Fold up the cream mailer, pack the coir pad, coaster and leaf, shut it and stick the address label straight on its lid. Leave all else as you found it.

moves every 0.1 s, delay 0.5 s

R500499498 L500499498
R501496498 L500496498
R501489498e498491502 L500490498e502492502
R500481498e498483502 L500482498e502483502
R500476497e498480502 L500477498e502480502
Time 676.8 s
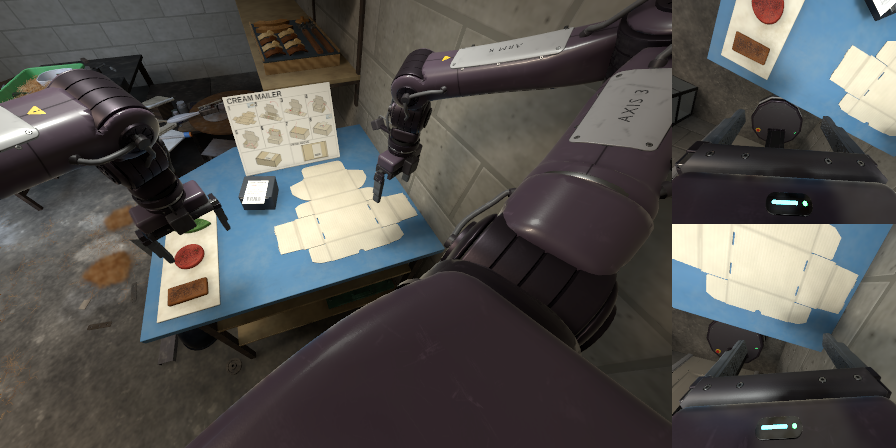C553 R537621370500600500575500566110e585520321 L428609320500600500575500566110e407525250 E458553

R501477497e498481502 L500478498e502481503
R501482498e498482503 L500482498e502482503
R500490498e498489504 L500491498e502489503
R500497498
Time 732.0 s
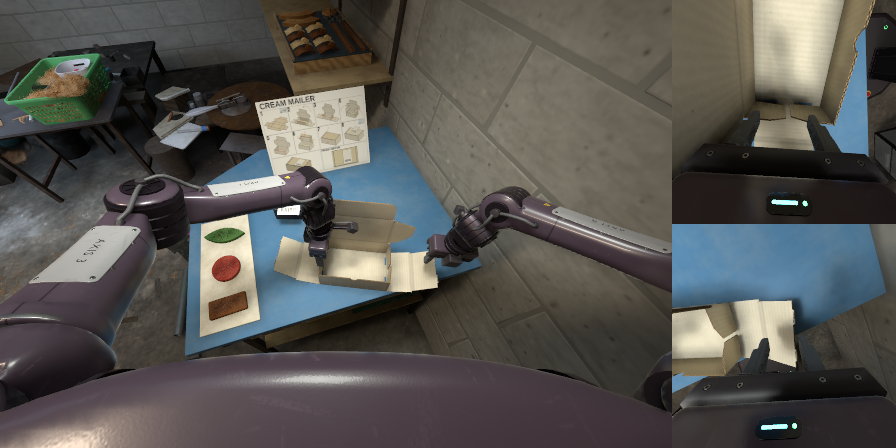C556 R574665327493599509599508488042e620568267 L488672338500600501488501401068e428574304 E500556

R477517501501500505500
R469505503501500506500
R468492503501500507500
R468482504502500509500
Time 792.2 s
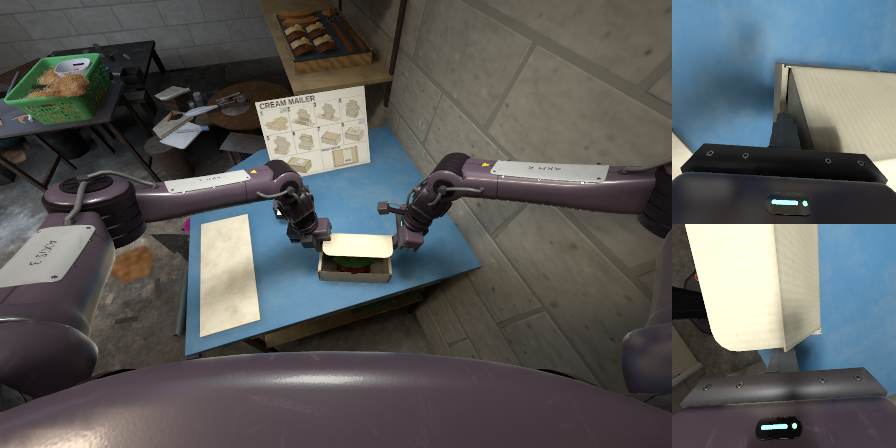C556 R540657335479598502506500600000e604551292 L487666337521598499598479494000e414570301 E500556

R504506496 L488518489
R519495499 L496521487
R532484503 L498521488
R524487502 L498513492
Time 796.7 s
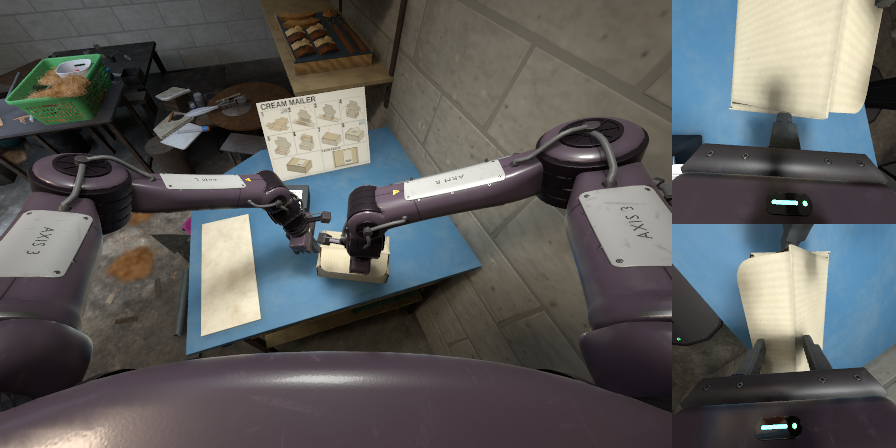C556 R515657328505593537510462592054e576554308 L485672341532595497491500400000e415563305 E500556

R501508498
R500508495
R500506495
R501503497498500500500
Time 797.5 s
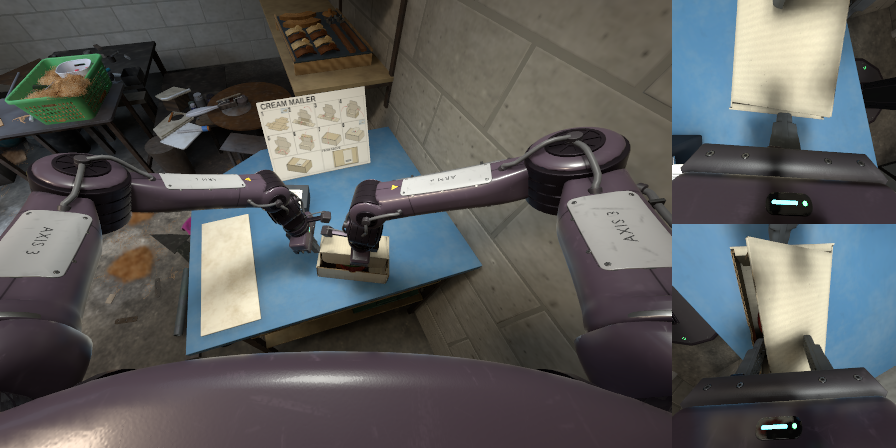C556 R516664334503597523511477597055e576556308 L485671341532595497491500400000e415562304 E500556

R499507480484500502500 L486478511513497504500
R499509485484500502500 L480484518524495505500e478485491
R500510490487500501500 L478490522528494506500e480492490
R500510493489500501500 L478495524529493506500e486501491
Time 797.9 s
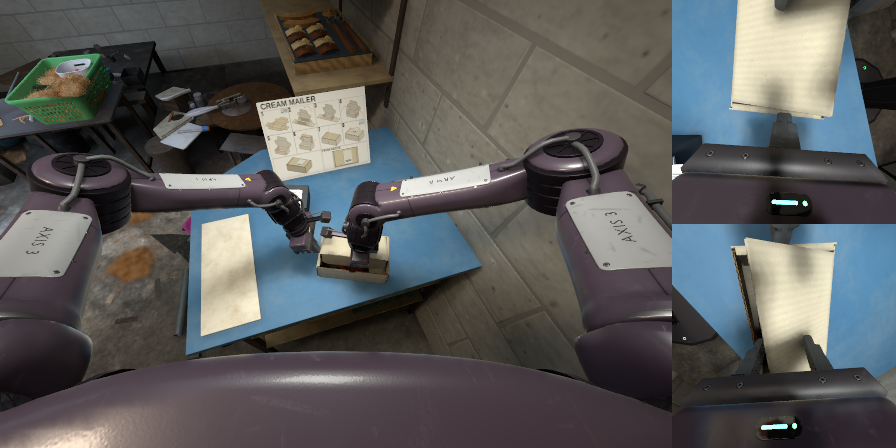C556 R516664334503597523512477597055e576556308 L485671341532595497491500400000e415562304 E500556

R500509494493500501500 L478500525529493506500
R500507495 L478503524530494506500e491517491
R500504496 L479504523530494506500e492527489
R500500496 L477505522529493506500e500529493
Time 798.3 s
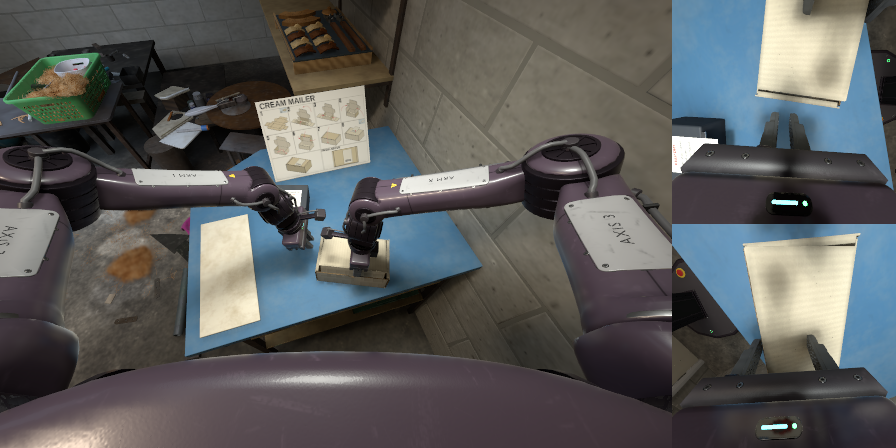C556 R515667326501600503512497599064e575558306 L479664344527595516495518402022e406556300 E500556

R500489496 L476504521529493507500e517522505
R503479500499500501500 L478503519528494507500e529521512
R517481512501500505500 L488501512518497504500e522517508
R531491522503500509500 L498500504507499501500
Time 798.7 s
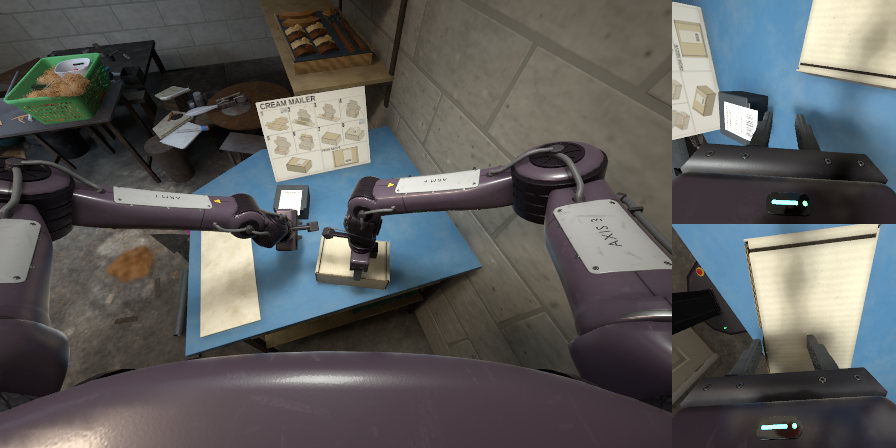C556 R515670325500600494512506599064e574561306 L468664357514577562500562422032e399562295 E500556

R538494527504500510500 L502498500
R538494527504500510500e536494483
R537494528504500510500e531495483
R534494526504500510500e526496484
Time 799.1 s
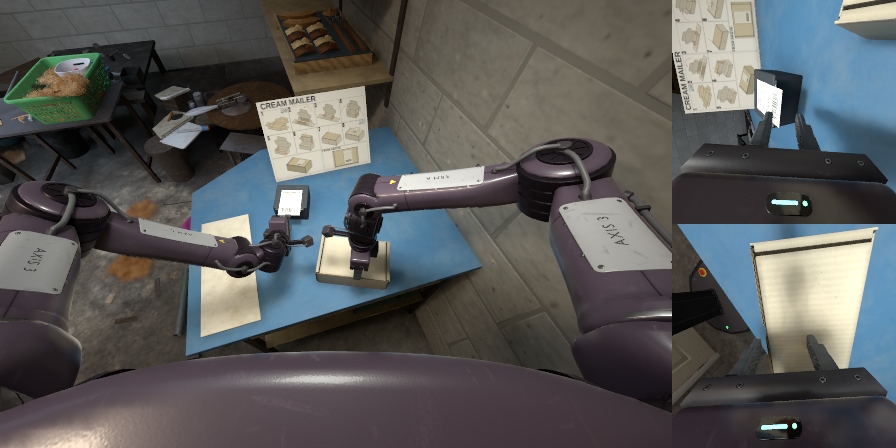C556 R516665325498600494512506599064e579557305 L458666366501548588500588452032e407571297 E500556

R521496515503501506500
R507499504
hold
hold
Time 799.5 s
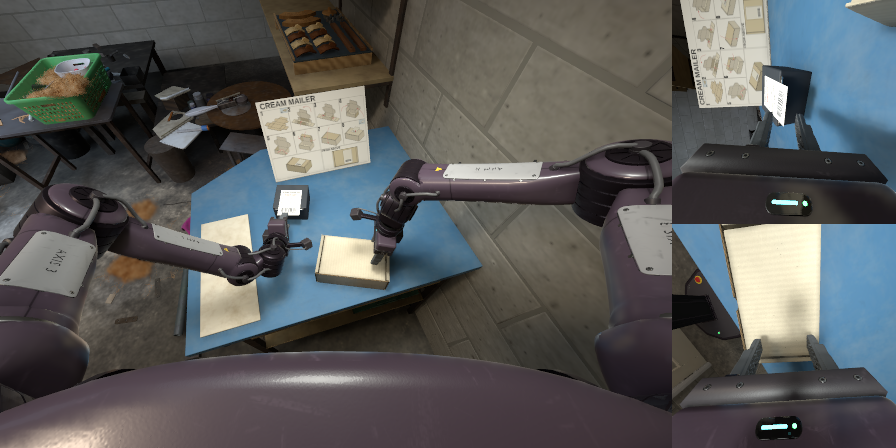C556 R532662337483599500511502599064e595554298 L458666366500546589500589454032e407571297 E500556

hold
hold
hold
L501499499
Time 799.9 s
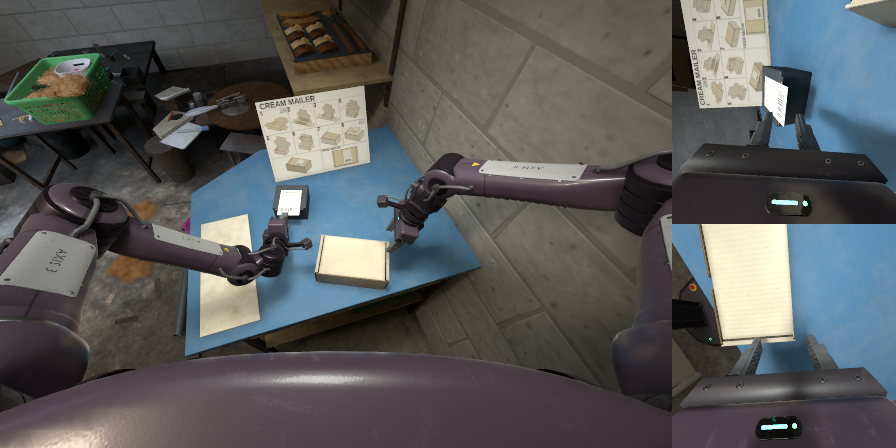C556 R539661343476597503512500599064e600554295 L458666366500546589500589454032e407571297 E500556

hold
hold
hold
L500502506501500500500e502509498
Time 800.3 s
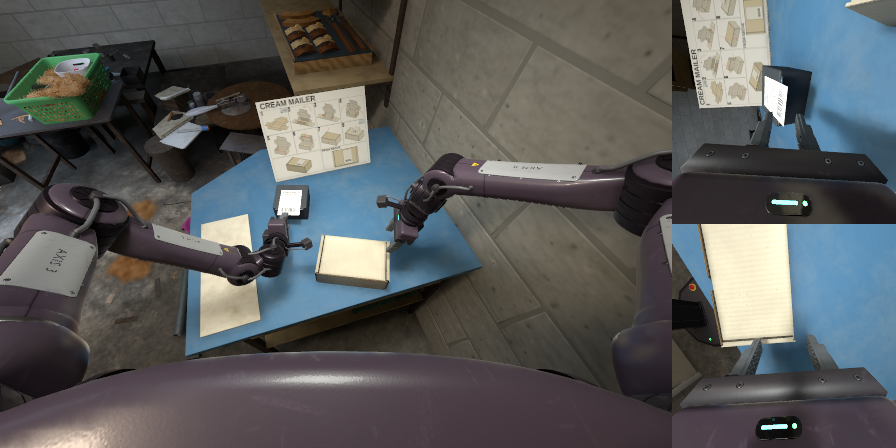C556 R539661343476597503512500599064e600554295 L458666366500546589500589454032e407571297 E500556

R500499499 L500505514e501513495
L500506516501501500500e502517494
L500505516502500500500e503517494
L500505516502500500500e505517495
L501505514e505516495
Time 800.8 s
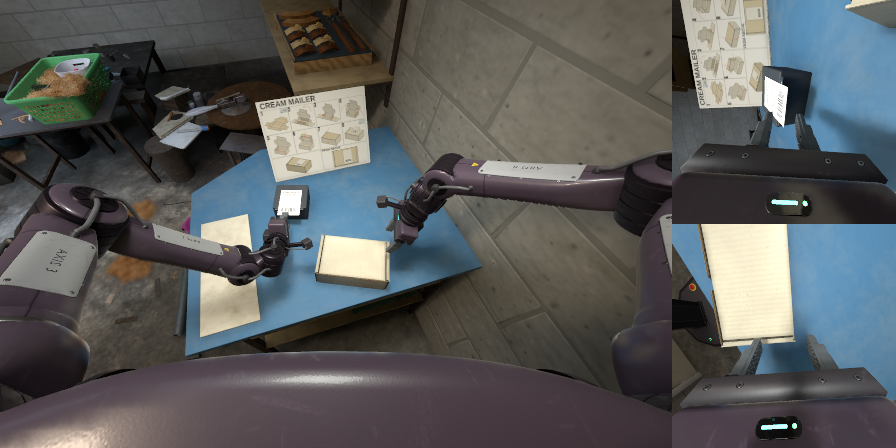C556 R539661343476597503512500599064e600554295 L458666367500545589500589455032e407572297 E500556

L500502508501500500500
hold
hold
hold
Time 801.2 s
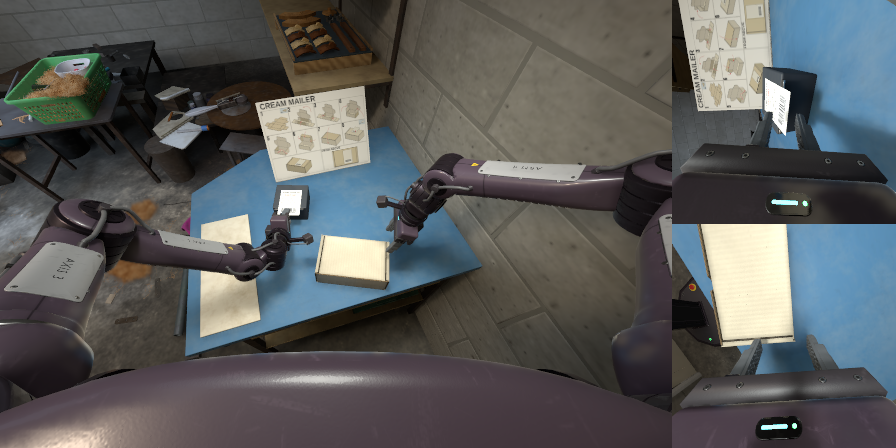C556 R539661343476597503512500599064e600554295 L459669374500543590500590457032e408579294 E500556

hold
hold
L500500499500500500468
hold
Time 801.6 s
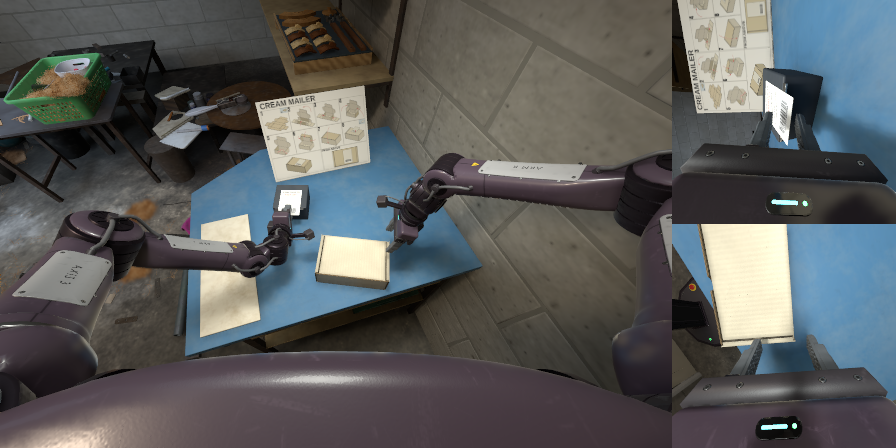C556 R539661343476597503512500599064e600554295 L459670378501542591499591458032e409581294 E500556

L500499499
hold
hold
hold
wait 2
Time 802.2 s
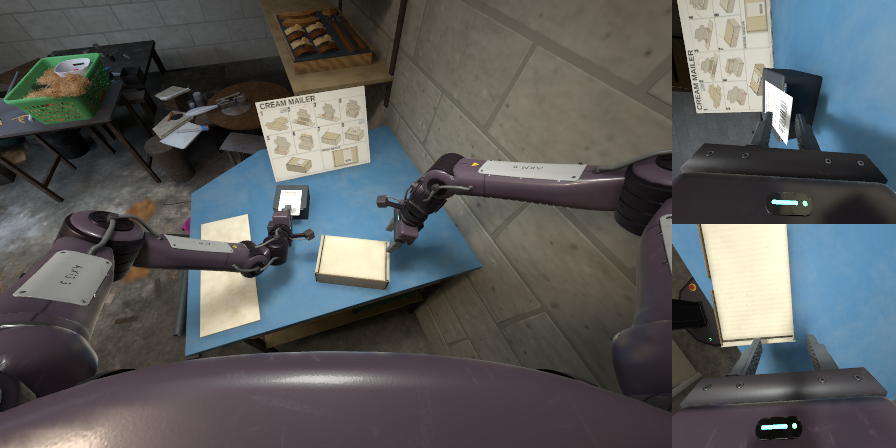C556 R539661343476597503512500599064e600554295 L459670378501542591499591458022e409581294 E500556

hold
hold
hold
R498499490500500500460 L500503495
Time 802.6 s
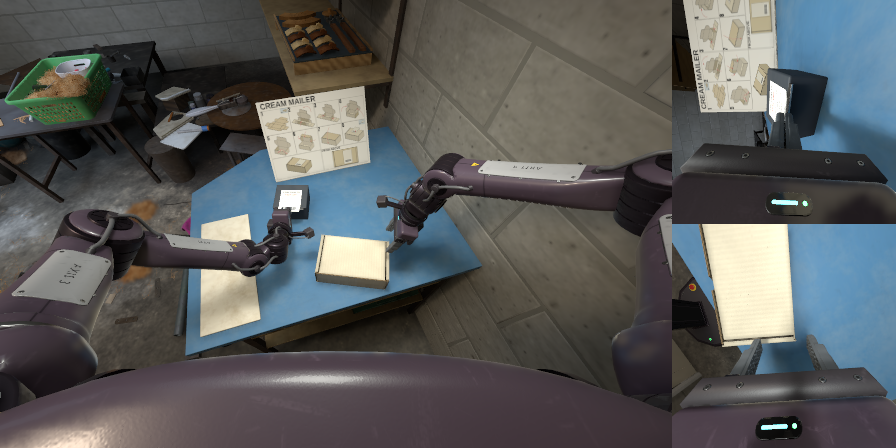C556 R539661344476597503512500599064e600554296 L459669379500541591500591459000e409581295 E500556

R498499483500500500460 L499499494e493501495
R499499487500500500460 L500493491e489501492
L500486488
L499478489
R499500498500500500460 L500475489
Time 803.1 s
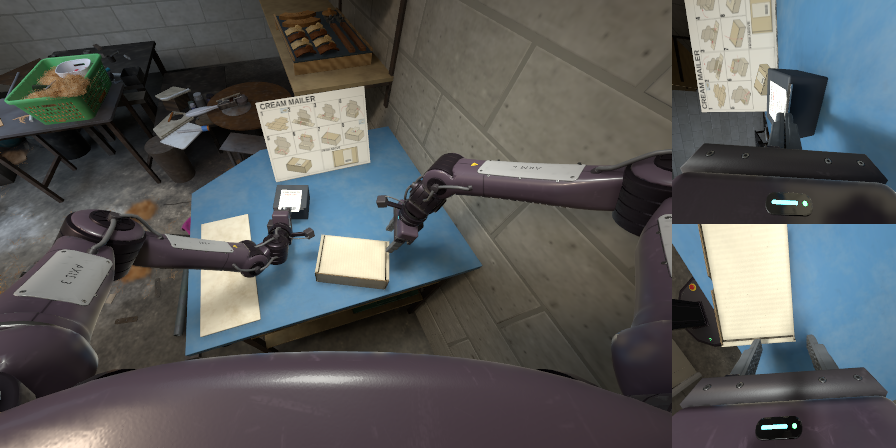C556 R539661343476597503512500599064e600554295 L459668379500540592500592460000e409581294 E500556

R500500499500500500473 L500471487
L503468485
L517478478500501500500
L534492472500502500500e513501510
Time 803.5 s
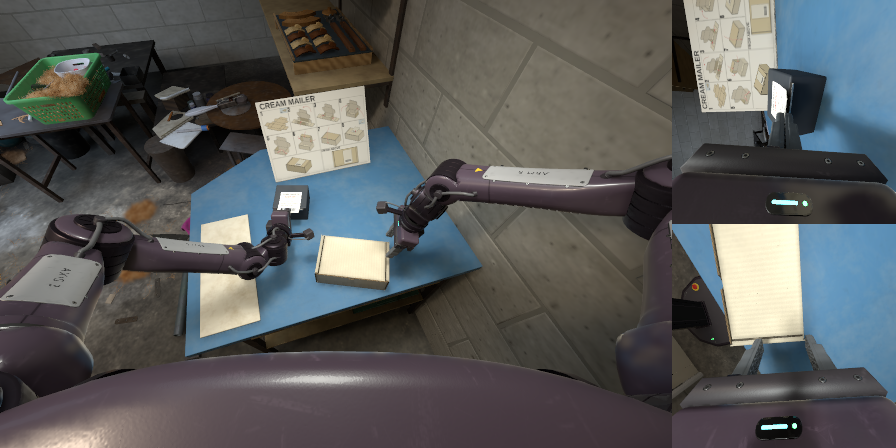C556 R539662339476597503512500599053e602554293 L459666375500542591499591458000e405580291 E500556

R500499499 L542498470499503500500e522505515
L543498471
L542499470499502500500
L542499469499503500500
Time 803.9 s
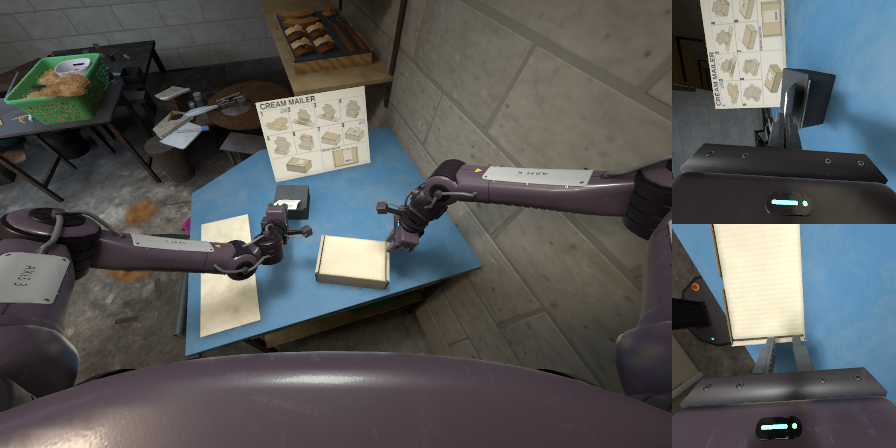C556 R539662339476597503512500599013e602554293 L460652369501543591499591457000e398573290 E500556

L542498469
L542498469500502500500
L542498470499503500500
L541498470
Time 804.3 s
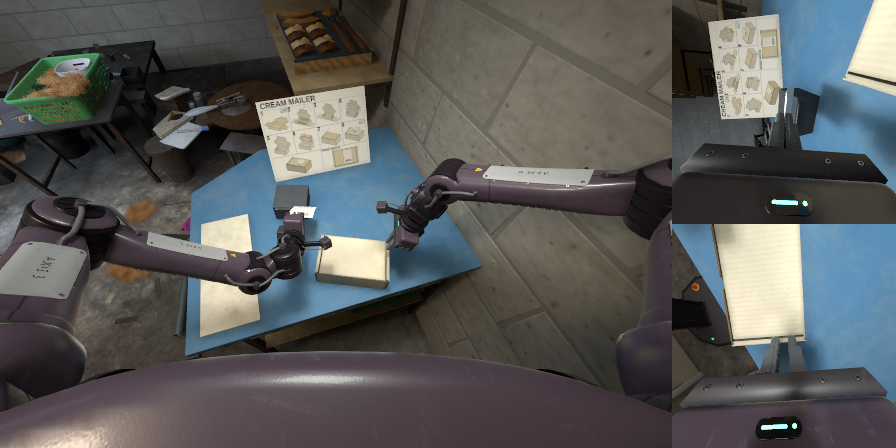C556 R539661339476597503512500599011e602554293 L478651356504544590498590456000e409575297 E500556

L540499470499502500500
L538501471498502500500
L529509475496502500500
R496500500 L519517479495501501500
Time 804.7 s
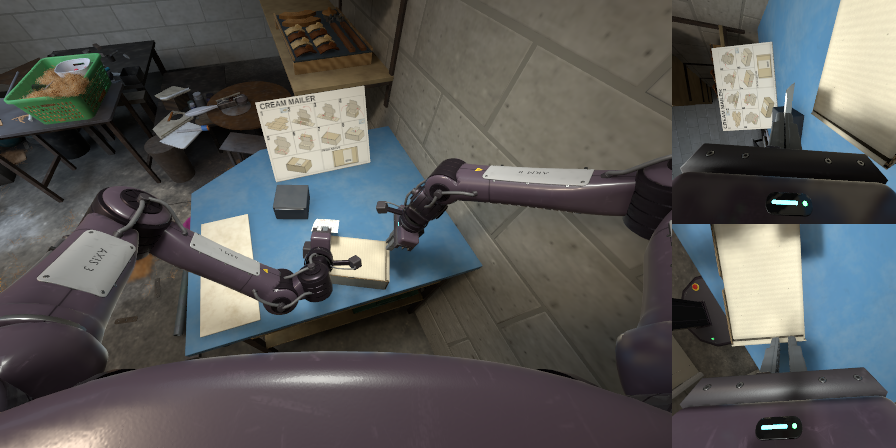C556 R539661339476597503512500599011e602554293 L496650343508545589496589455000e426577303 E500556

R481504504500500495500 L508524484496501501500
R465508508499500490500 L501528487497501500500
R457509510499500488500 L498527490
R459508509499500489500 L497522492
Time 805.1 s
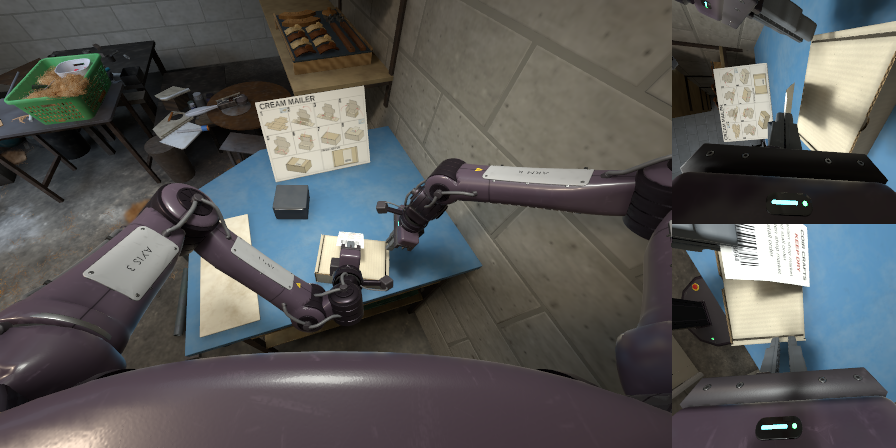C556 R538661339476597503512500599011e601554293 L513651331510548587494588453000e440581303 E500556

R476504504 L499512494499500500500
R493500500500501498500
L501499498500500500500
hold
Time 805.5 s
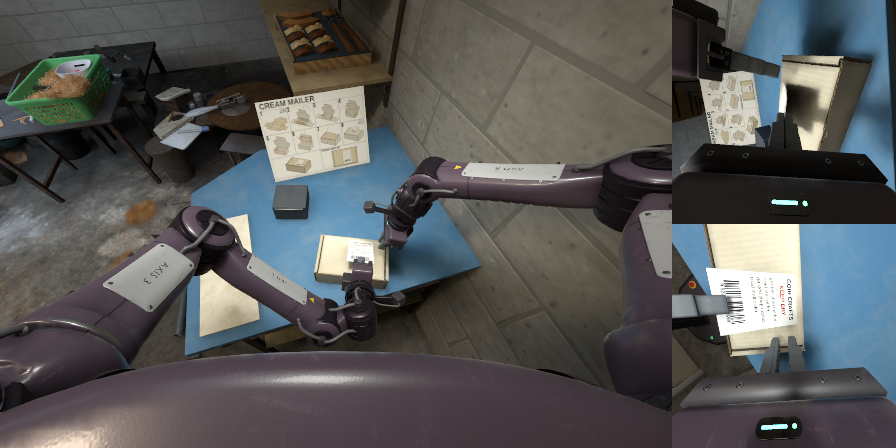C556 R528664342485599502512500599011e585556303 L516662325510552585493585448000e442590298 E500556

hold
hold
R499500500
L498500499
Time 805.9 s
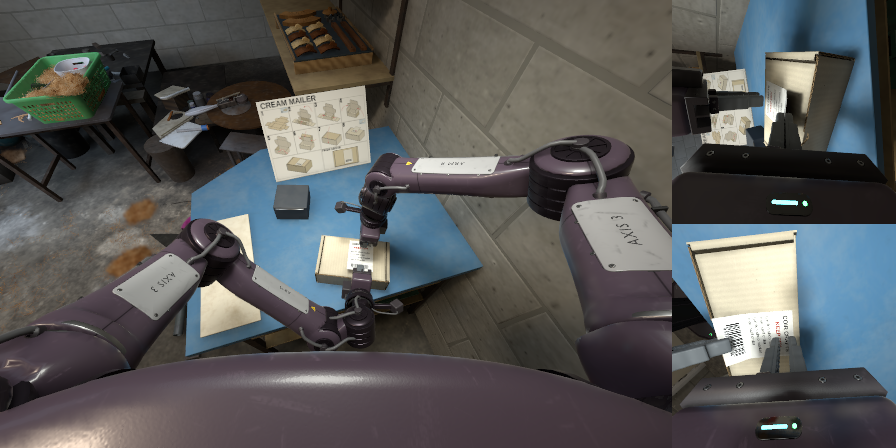C556 R521666343493600501513500599011e578558306 L517667323510553584493585447000e444592296 E500556

L498500499
hold
hold
R496507499500499496500e483502504
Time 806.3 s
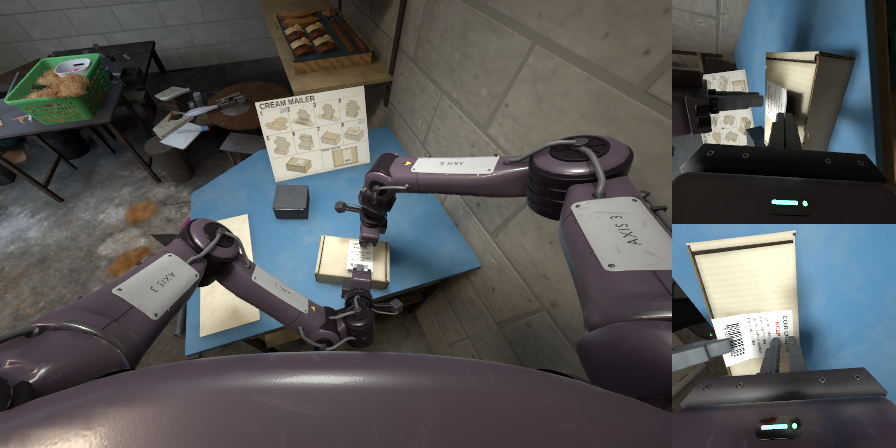C556 R520666343493600501513500599011e577558306 L517667324511553584493585447000e443592297 E500556

R493515500499499493500e470506506
R494515500499500495500 L499499499
R498511499
R500507498
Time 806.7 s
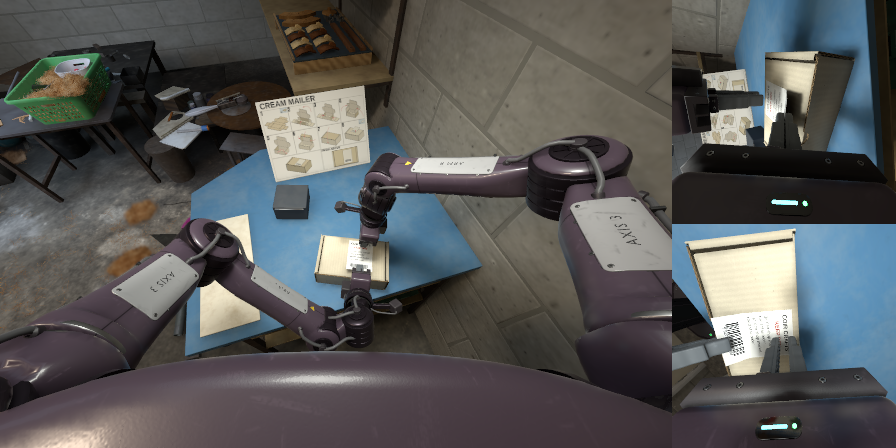C556 R520666344493600501513500599011e577558306 L516667324511553584493585447000e442592297 E500556

R500506498500500500500
R500501497
R500495494
R498494482
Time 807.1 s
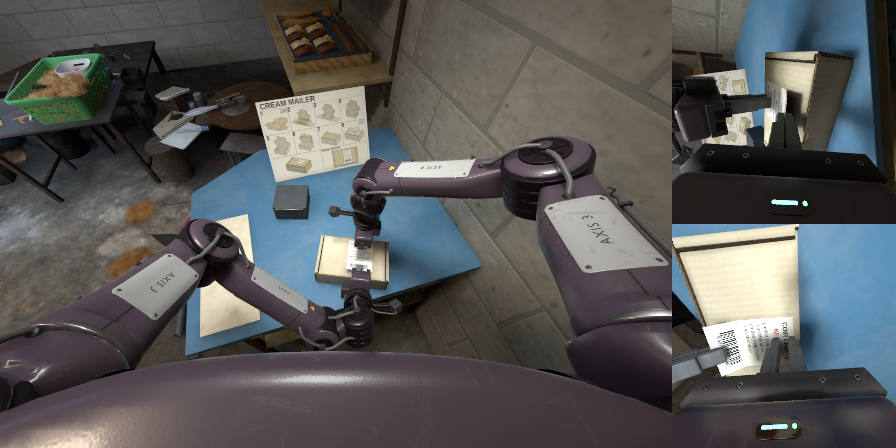C556 R519671344500600500512500599011e569560308 L517667324511553584493585448000e443592297 E500556

R496496473
R498503477
R499508489
R499508497
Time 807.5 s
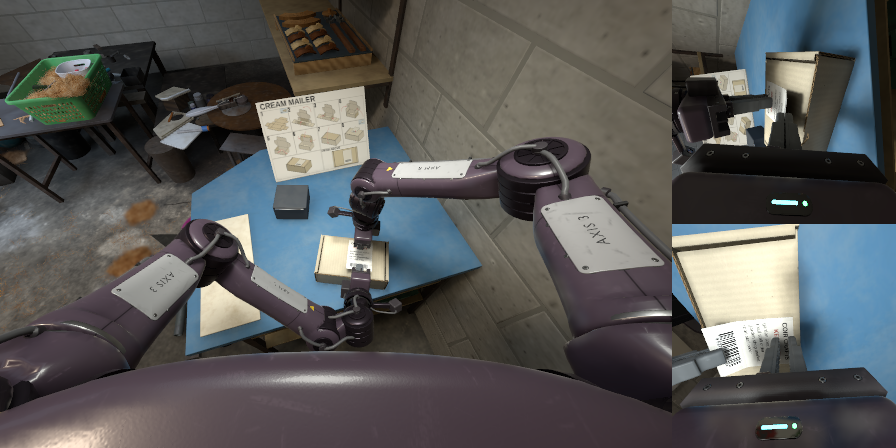C556 R519671344500600500512500599011e570560308 L517667324511553584493585447000e442592297 E500556

R499509499
hold
R500508499
hold
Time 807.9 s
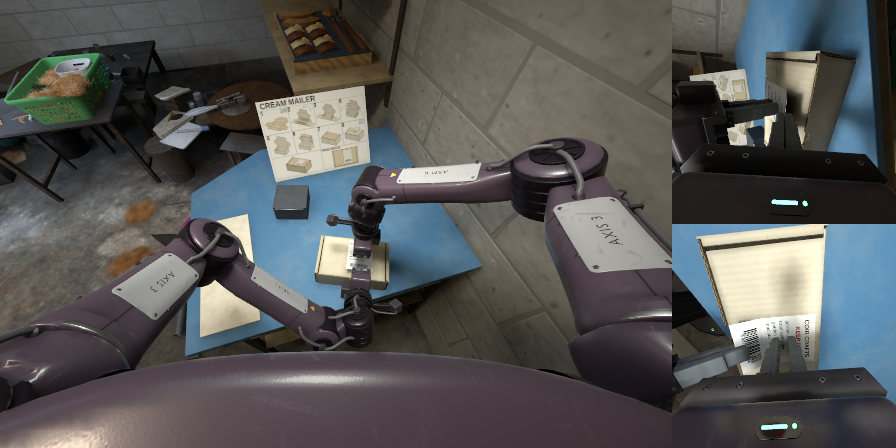C556 R518670336500600500512500599011e573560307 L516667324511553584493585448000e442592297 E500556

L500497500
L500497500501500500513
hold
hold
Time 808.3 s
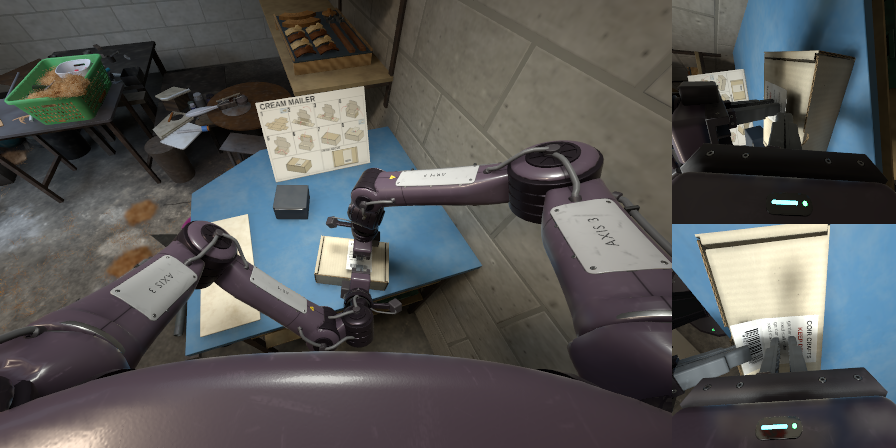C556 R518671336500600500512500599012e572561307 L516668324510554584493584447000e441592297 E500556

hold
hold
hold
L499500498501500500500
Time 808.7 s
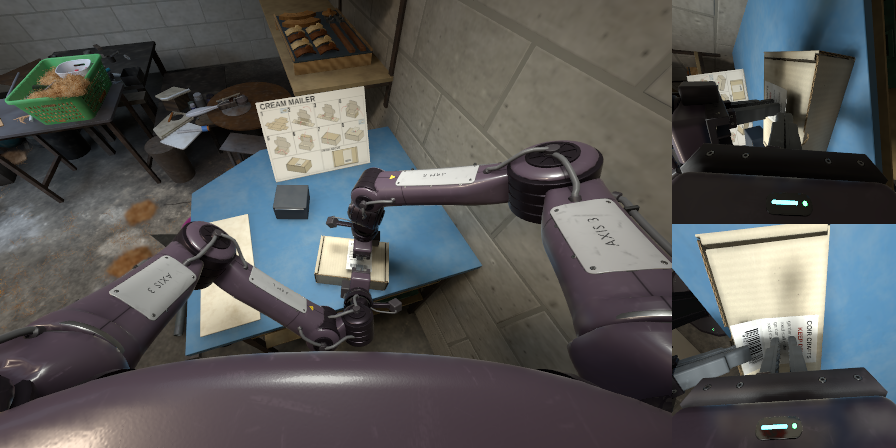C556 R518671336500600499512501599012e572561307 L516667324510554583493584446000e441593296 E500556

L499500499
hold
hold
hold
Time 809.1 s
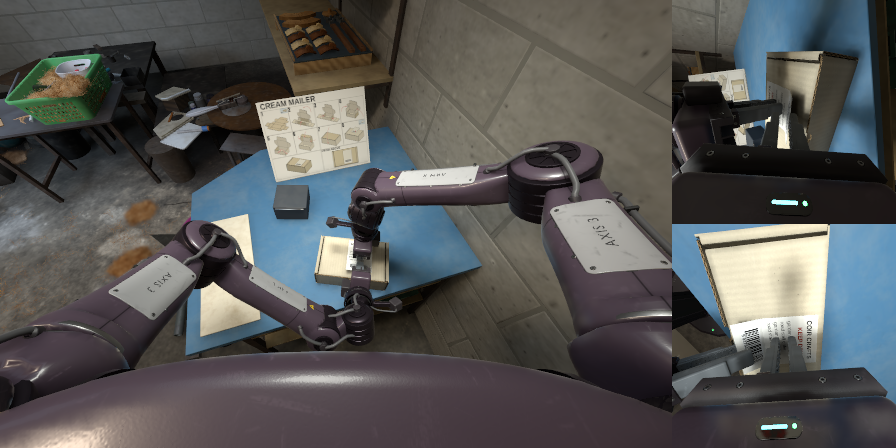C556 R518671336500600500512500599011e572561308 L516667325510553584493584447013e442592297 E500556

hold
L498500495
L497500490
L497498488499500500500
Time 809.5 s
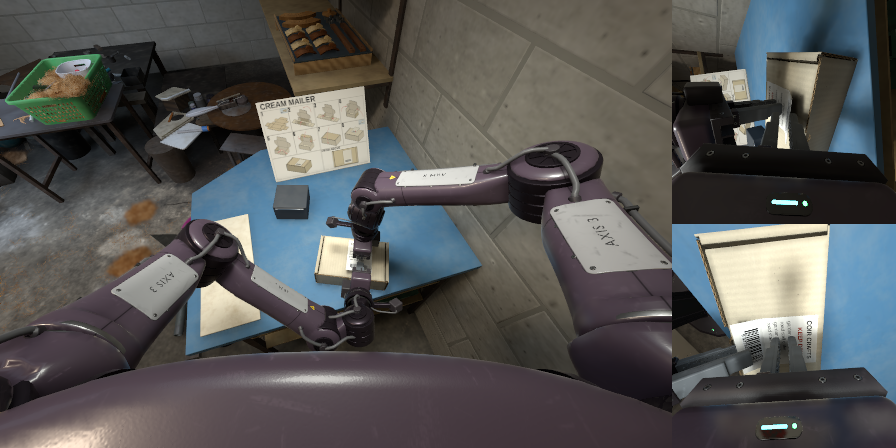C556 R518671336500600500512500599011e572561308 L517667325510553584493585448013e442592297 E500556

L498497487498500500500
L496496486497500500500
R500507499 L490493486495500501500
R500501498 L476488493490500502500
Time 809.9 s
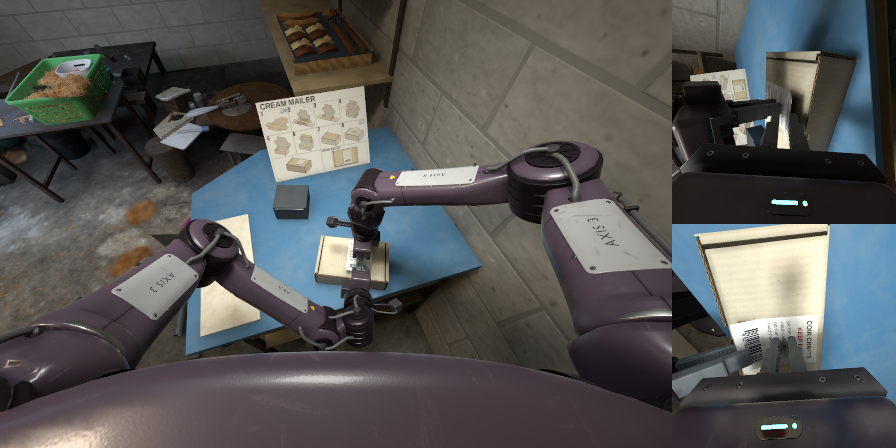C556 R518671336500600500512500599011e572561308 L516667323510553584493585448013e443591298 E500556

R499494495 L464482501486500502500
R498493485 L461481506486500501500
R496495474e506496499 L465483506489500500500
R496499471 L468486506491500501500
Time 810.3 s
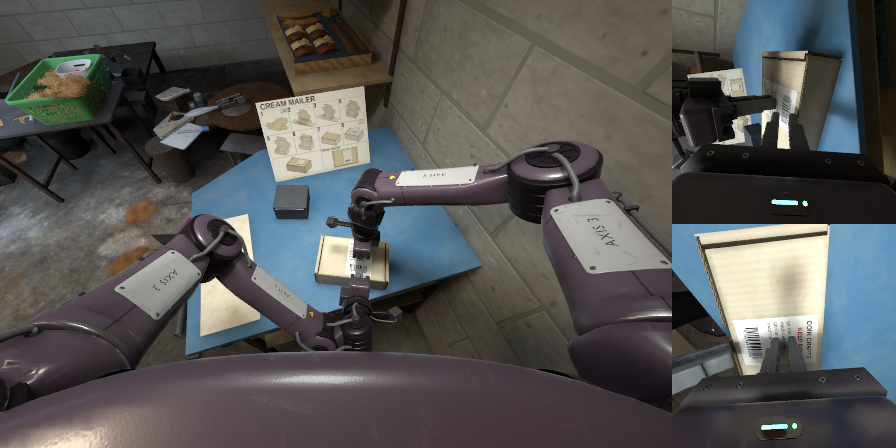C556 R518671336500600500512500599011e572561308 L514666317510556582493583444013e442589299 E500556

R499502483 L473489507493500501500
R501505494 L476492509494500501500
R501506499 L478493510495500501500
R500506499 L480494508496500500500e494516456
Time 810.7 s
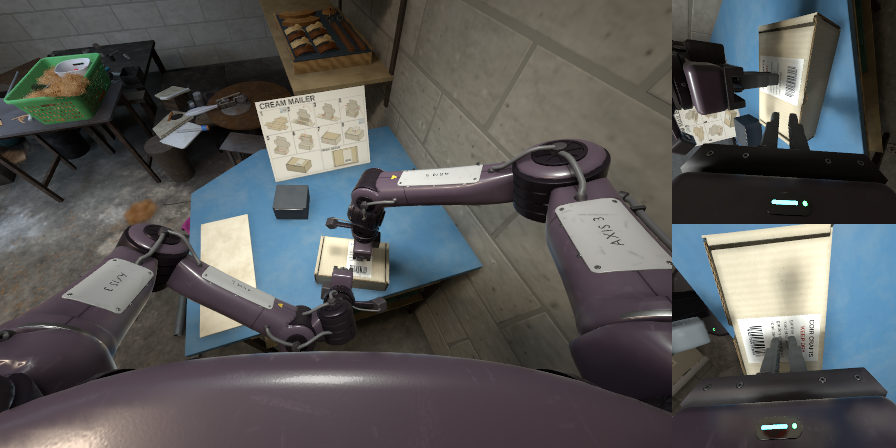C556 R518669331500600500512500599011e575559306 L501658317509572569491570429013e411594285 E500556

R500505499 L488496504498499500500e498508476
R500506499 Le501503493
L500500501
L501500501500500500500
